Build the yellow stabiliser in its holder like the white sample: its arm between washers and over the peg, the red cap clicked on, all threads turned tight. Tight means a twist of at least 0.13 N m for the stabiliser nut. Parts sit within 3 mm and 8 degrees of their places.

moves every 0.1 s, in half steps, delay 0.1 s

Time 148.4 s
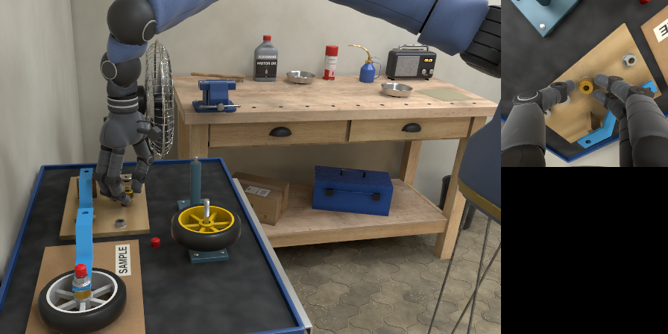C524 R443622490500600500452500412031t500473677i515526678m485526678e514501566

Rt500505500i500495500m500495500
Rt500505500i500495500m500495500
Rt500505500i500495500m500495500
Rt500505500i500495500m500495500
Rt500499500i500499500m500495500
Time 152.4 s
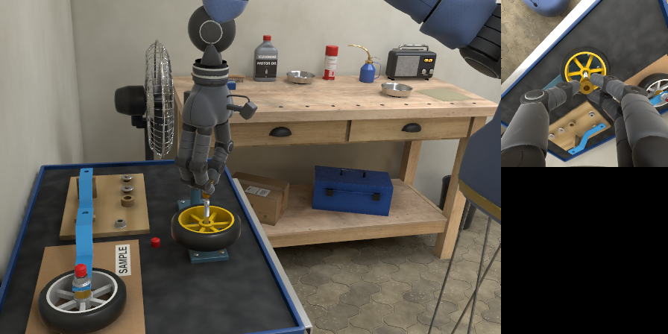C524 R488598455499600499452498412012t500482676i515518678m485516678e519480556

R503498499498500499500
R503498499
hold
hold
R503502497
R503508497
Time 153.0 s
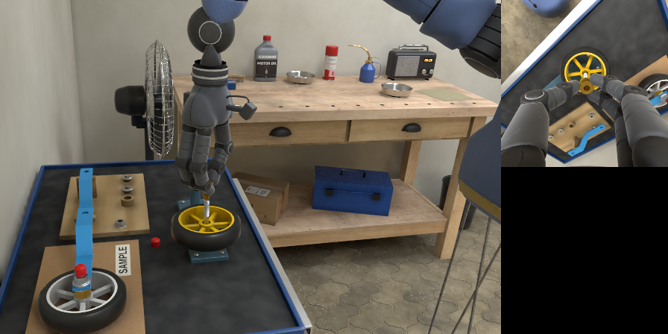C524 R488598455500600498452498412012t500482676i515518678m485516678e519481556

R503512497
R503516499
R504528500
R504540500e488522491
R503540499
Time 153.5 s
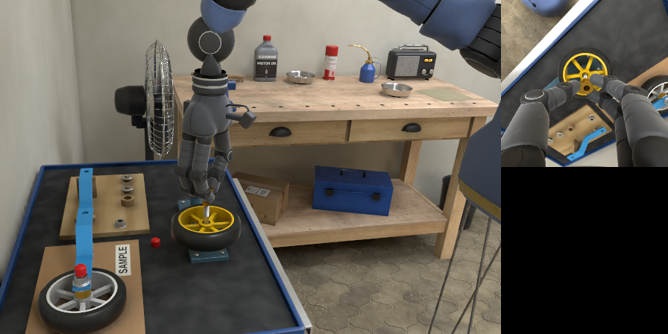C524 R488603455500600498452498412012t500482676i515518678m485516678e518484556

R503534499500500500500
R504526500
R504520500
R503516497
R503516497
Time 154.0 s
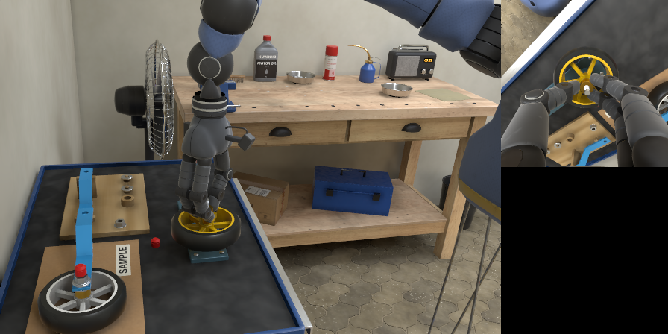C524 R489612455500600498452498412012t500482676i515518678m485516678e516488555

R503510499
R503504499
hold
hold
hold
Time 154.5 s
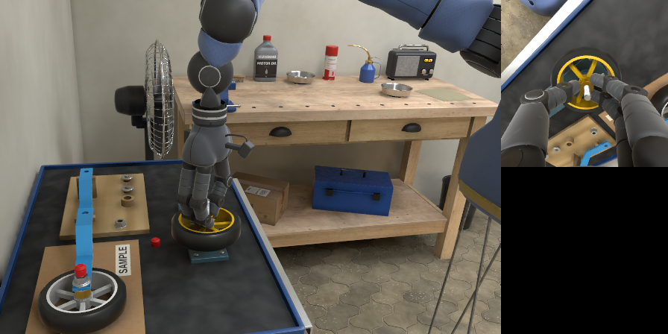C524 R489615455500600498452498412012t500482676i515518678m485516678e515490554

Rt500504499i500496499m500498500
Rt500499500i500499500m500499500
Rt500498500i500502500m500502500
Rt500497500i500503500m500503500
Rt500497500i500504500m500505500
Rt500495500i500505500m500506500
Ri500503500m500505500
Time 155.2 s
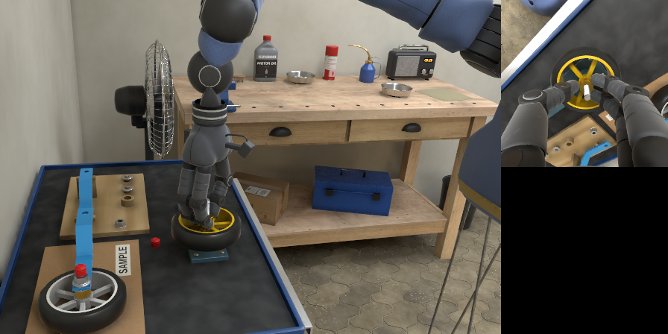C524 R489615455500600498452498412019t500479677i515521679m485519678e515490554

hold
hold
Rm500501500
R503488499
R503470499
R503452499e511476500
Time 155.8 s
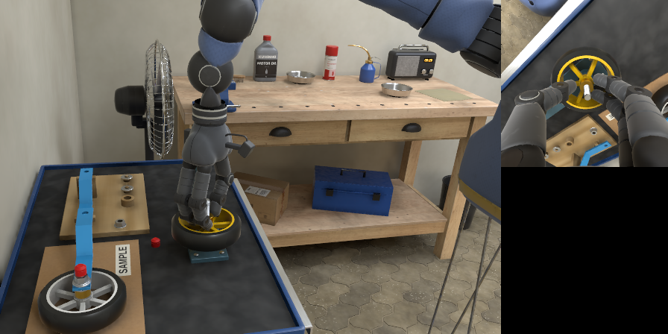C524 R488614455500600498452498412027t500475677i515524679m485524678e515490555

R503444497e513470499
R503444497
R503450499
R502466501
R503484499
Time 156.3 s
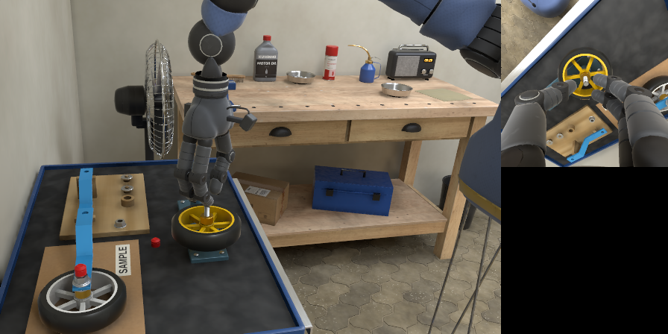C524 R489602455500600498452498412027t500475677i515524679m485524678e518483556

hold
hold
R503498499t500496501i500503500m500503501
Rt500481505i500519504m500519505
Rt500462506i500537504m500540505
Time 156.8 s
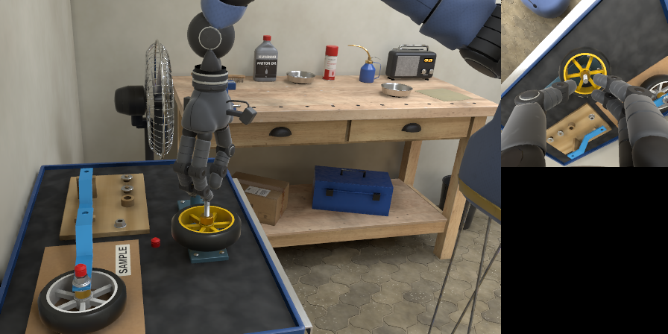C524 R489600455500600498452498412028t500474677i515524679m485524678e519482556

Rt500446501i500555500m500557500
Rt500454496i500550496m500545496
Rm500530494
Rt500484495
hold
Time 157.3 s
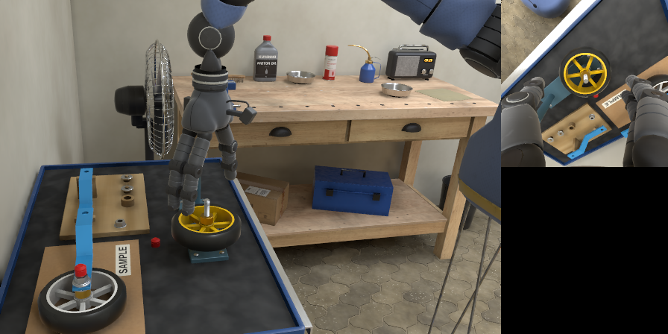C524 R489600455500600498452498412149t500414679i515587680m485584680e519482556

hold
R497476503502496501500t500509500i500492500m500492500
R489456511502492501500t500513500i500488499m500488500
R476452525500480500500i500490499m500489499e516476519
R464462538500468500500t500509499i500491499m500490499e517480523
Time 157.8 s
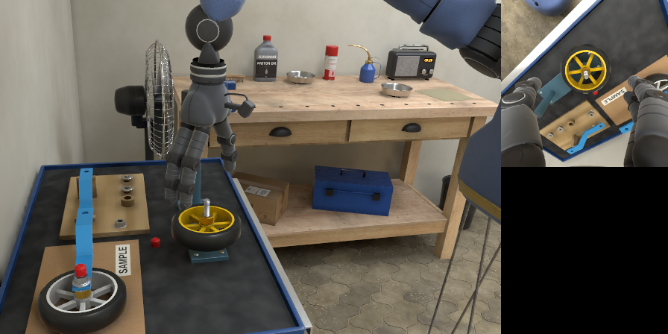C524 R487596456500600499455499411144t500415677i515582679m485582679e520480557

R453474546500464500500t500507500i500489500m500489500e514488525
R452484548500464500500t500507500i500488500m500488500e509496522
R450492548500464500500t500507500i500488500m500488500e508498520
R452496548502464501500t500507500i500488500m500488500
R452496548502464501500t500507500i500488500m500488500
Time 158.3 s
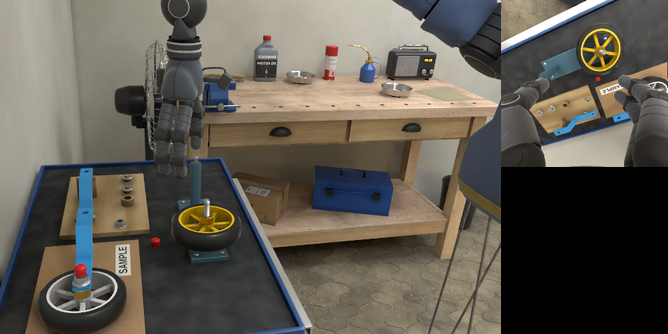C524 R475590468501600498484498401116t500427677i515566678m485565678e524476563

R452494548501462503500t500508500i500488500m500488500
R454496549499462502500t500509500i500488500m500488499
R453498551500464500500t500509500i500488496m500488494e504498508
R451498550502464501500t500509500i500488490m500488488e503494499
R450498548501464503500t500510500i500487484m500487484e501498498
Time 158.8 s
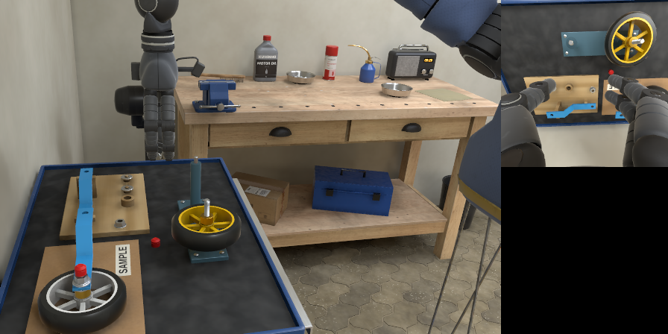C524 R462590481501600498518497402085t500440677i515548677m485547676e526475567

R453500546501464503500t500509500i500489486m500489488e496510505
R454502549502464501500t500511493i500490491m500489493e487530512
R454512549500462500500t500512488i500490497m500491498
R455524547500462500500t500512484i500494499m500494499
R460534538501464503500t500512488i500495500m500496500
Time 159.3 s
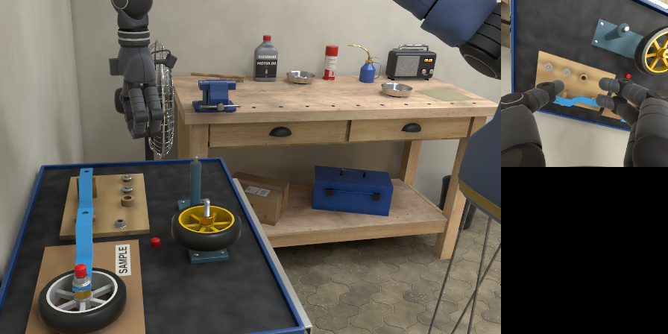C524 R449592495502600498550498413050t500456671i515530660m485528660e525478569

R469542531501464503500t500510493e479546505
R478554526501464503500t500508497e476556508
R484564520500464500500t500506499e476562508
R491566512500464500500t500494503e477560504
R499566504499462502500t500503500e480554503
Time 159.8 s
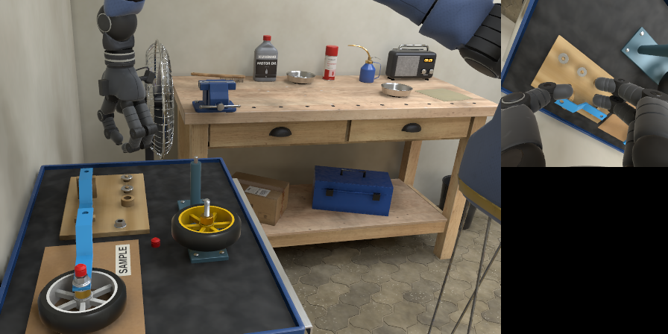C524 R440605503502600499576498435031t500471658i515525660m485524660e521488571

R502560501499462502500e480550501
R504552500499466502500e482550504
R504540500499476502500e486542503
R503526499499486502500
R503512497500492500500
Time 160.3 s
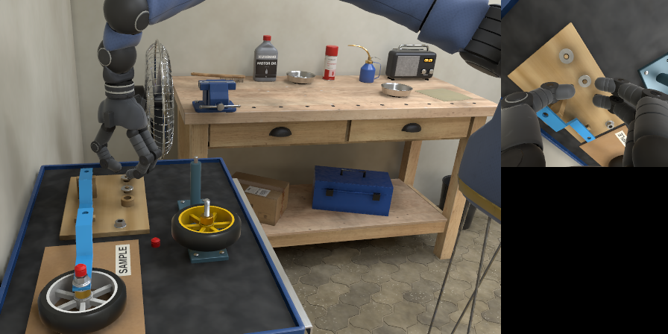C524 R439621504502600499592498461028t500474658i515525660m485524660e517499573

R503502497
hold
R503498499
hold
hold
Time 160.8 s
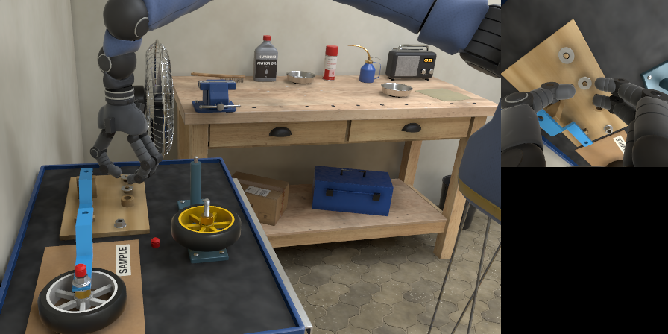C524 R439623504502600499593498464028t500474658i515525660m485524660e516500572

R503514497
R504530495
R503532497
R503518499e492532504
R503506499e493532506
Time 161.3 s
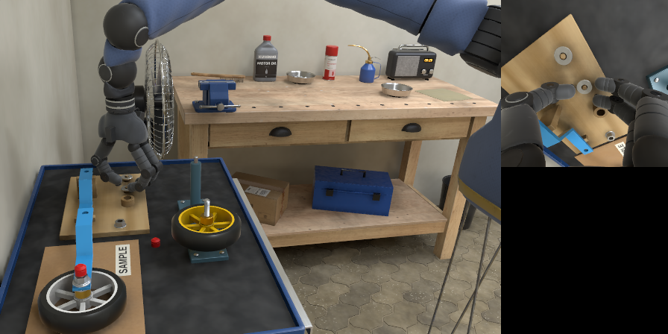C524 R439628503502600499593498464028t500474658i515525660m485524660e515503572

R504502500e494528504
R503498497
hold
R503498499
hold
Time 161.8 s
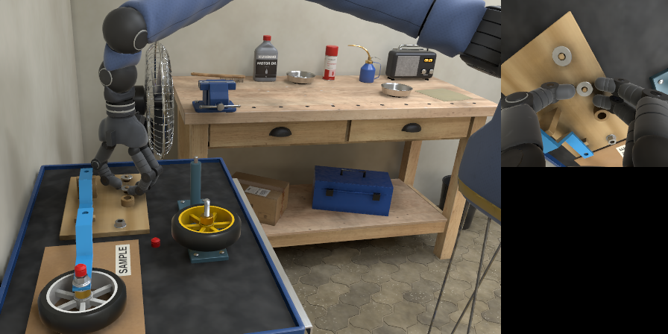C524 R439629503502600499593498464028t500474658i515525660m485524660e515507573

hold
hold
Rt500504500i500495500m500495500
hold
Rt500504500i500495500m500495500
Rt500503500i500495500m500495500
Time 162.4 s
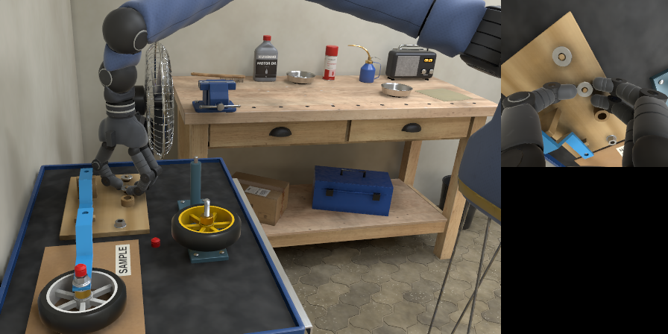C524 R439630503502600499593498464021t500477658i515521660m485521660e515507573

Rt500503500i500495500m500495500
Rt500503500i500495500m500495500
Rt500498500i500501500m500495500
Rt500500499i500499499m500499499
Rt500502498i500498498m500499498
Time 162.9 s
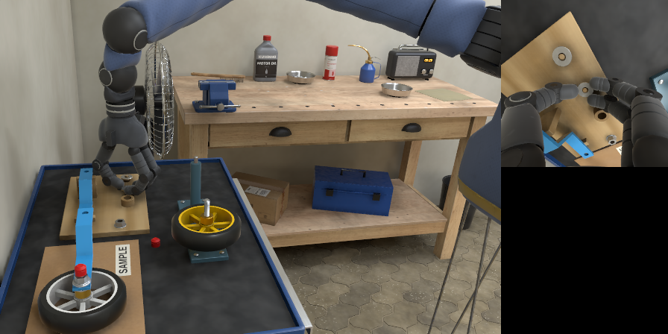C524 R439630503502600499593498464015t500478659i515517660m485515661e515507573

Rm500500499
R503494499t500504499i500497499m500499499
R503486499
R503482499i500498500m500498500
R503480499i500498500
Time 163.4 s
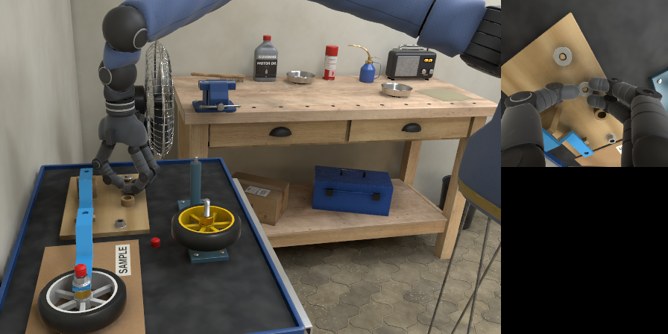C524 R439628503502600499593498464012t500481658i515515659m485515659e515507573

R503482497
R503484497t500502499i500497499m500497499
Rt500503499
hold
hold
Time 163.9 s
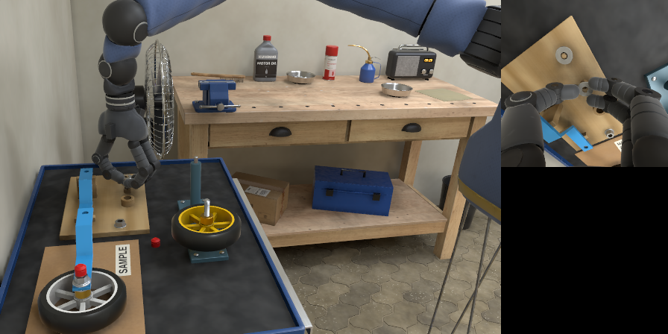C524 R439626503502600499593498464011t500481658i515515660m485514660e515505574

R503470497
R506442496
R516416487501500503500
R529408473
R545414453e509458486
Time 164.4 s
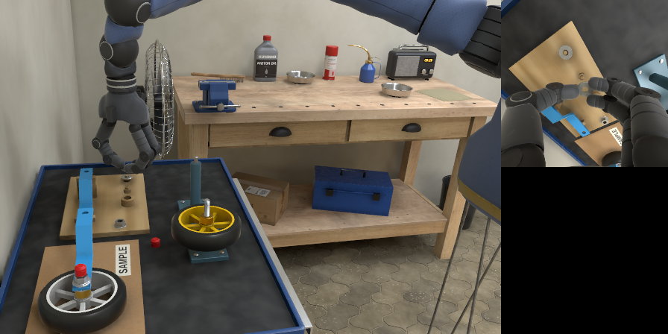C524 R441613502501600499593499464011t500481658i515515660m485514660e517501575

R560436437e506464483
R572464427e501478481
R578482422e498484478
R579494421500500500500e500470466
R579494421e499470461
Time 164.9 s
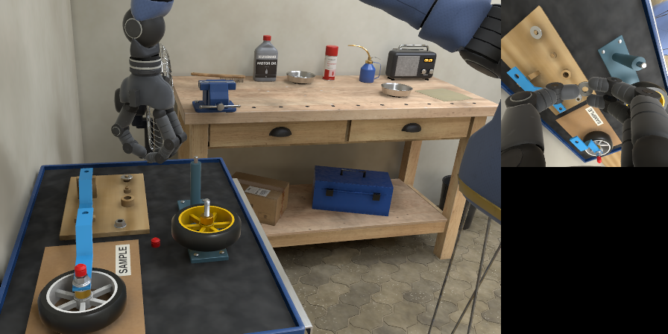C524 R458602485500600500593500464011t500481658i515515660m485514660e519491571

R581494421500500500500e494484464
R583498422e490496464
R581500421
R578502422500500500500
R568508432
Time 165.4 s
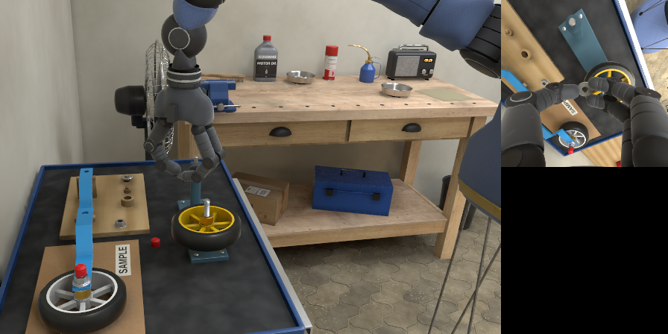C524 R478602464499600501593501464011t500481658i515515660m485514660e518486561

R558512443
R537514465e491508478
R519512484
R506508496
R503504499
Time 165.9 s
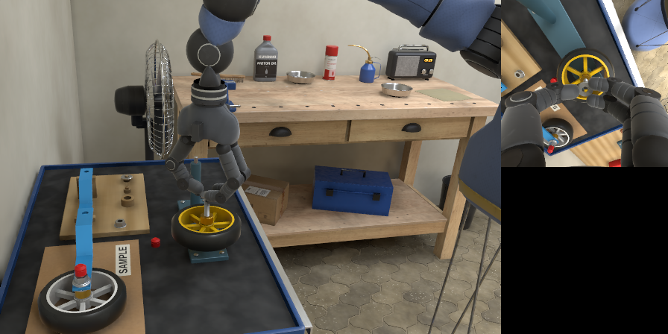C524 R488606454499600501593501464011t500481658i515515660m485514660e516486553

hold
hold
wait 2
R503496497501500503500
hold
hold
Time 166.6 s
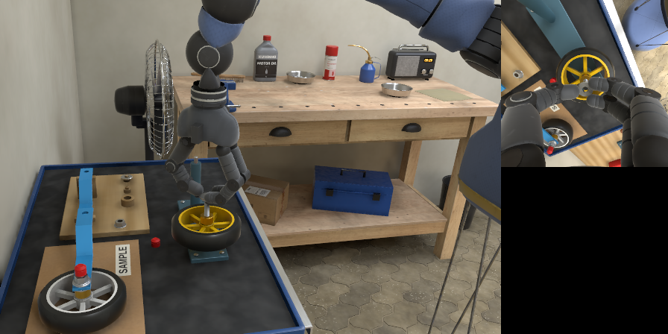C524 R488607454499600501593501464011t500481658i515515660m485514660e516487553

hold
R504502500
R504508500
R503510499
R503512497
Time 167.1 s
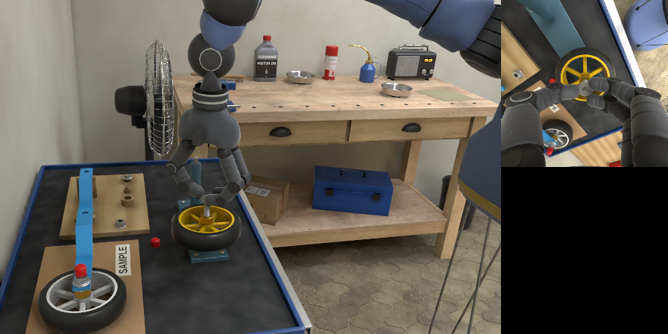C524 R488608454499600501593502464011t500481658i515515660m485514660e515487552

R503522497
R503532499
R503528499
R504518500
R504508500
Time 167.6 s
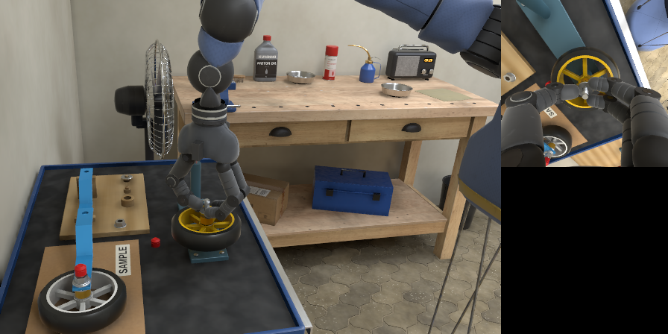C524 R488614454499600501593502464011t500481658i515515660m485514660e514491552

R503502499
hold
R503498499
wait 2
Rt500502499m500498500
Rt500501500i500499500m500499500
Rt500499500i500501500m500501500
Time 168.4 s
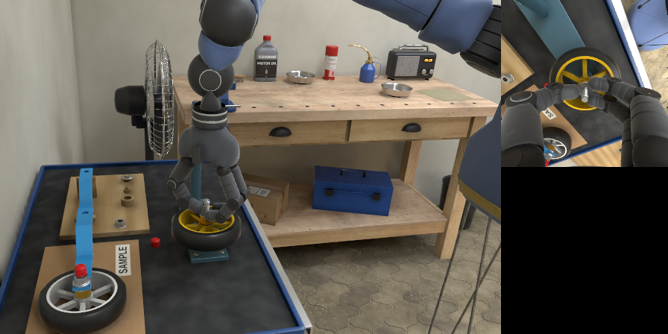C524 R488616454499600501593502464011t500481658i515515660m485514660e513492552

Rt500498500i500503500m500503500
Rt500496500i500504500m500504500
Ri500504500m500504500
Ri500504500m500504500
Rm500503500
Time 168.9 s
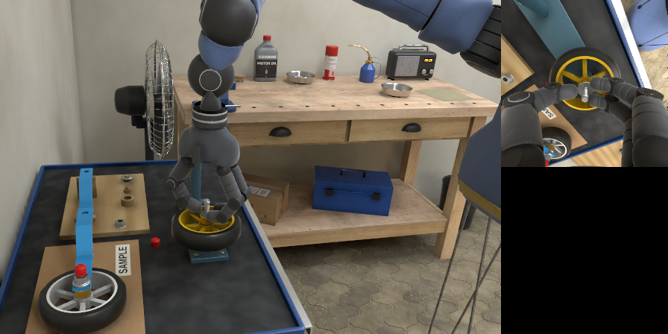C524 R488616454499600501593502464018t500477659i515518660m485518660e513492552

hold
hold
Rt500501500
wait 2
R497472501500498500500t500492500i500508500m500508500
R486448503500496500500t500490500i500510500m500510500e512472509
R456442514500488500500e514470509
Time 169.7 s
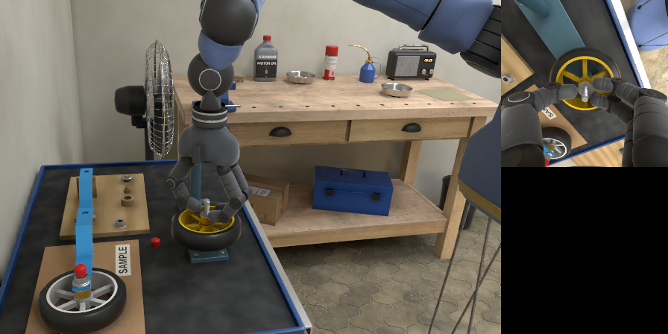C524 R488614454499600501593502464023t500476659i515522660m485522660e514491552

R426454526501482498500e510482508
R404476535499478497500t500499500e502498505
R394490537499478497500e497504497
R394498537500478500500e494506487
R397498536500478500500
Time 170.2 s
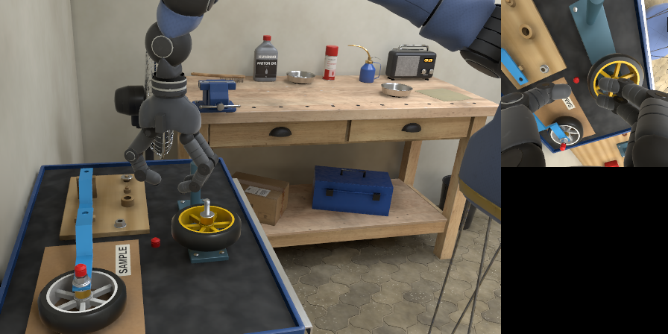C524 R468605461501600500598499479040t500468659i515531660m485530660e516487554

R399496537500478500500
R399496537500478500500
R397500536502478501500
R399506535502478501500e483518442
R410528530502478501500e481530442
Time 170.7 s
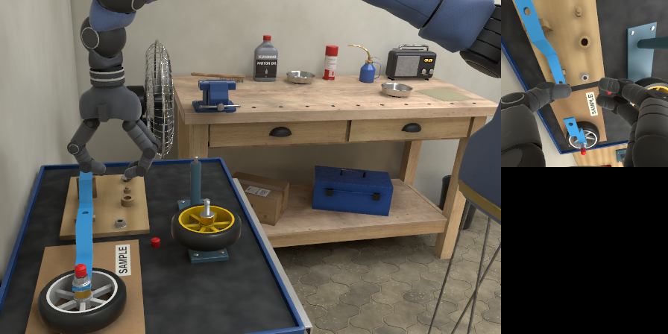C524 R440605472503600500600497499040t500468659i515531660m485530660e513489546

R424550525500478500500e474556450
R456566515500478500500e472574472
R482566508502478501500
R499550502501484503500
R505528498501492503500
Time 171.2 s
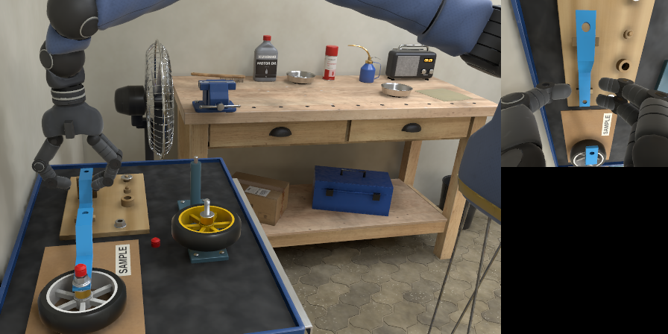C524 R423618478505600501598495519040t500468659i515531660m485530660e508500537

R505510498
R506504496
R503502497500500500500
hold
hold
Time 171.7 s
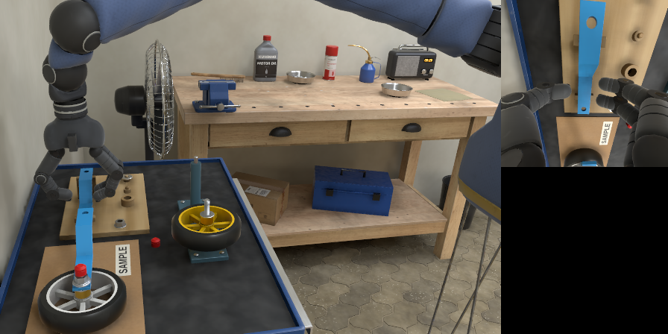C524 R423622477504600501597496523040t500468659i515531660m485530660e508502537

hold
hold
hold
R504510500
R506524500500498500500
R506532500
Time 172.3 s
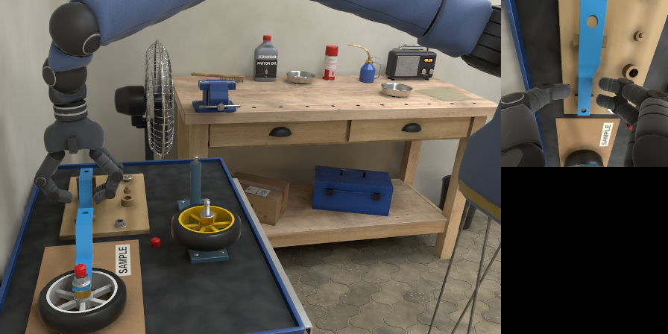C524 R424624478504600501597496523040t500468659i515531660m485530660e507503537

R504526500e492534499
R503518499e491538501
R503510499e492534499
R503504499
R503502499
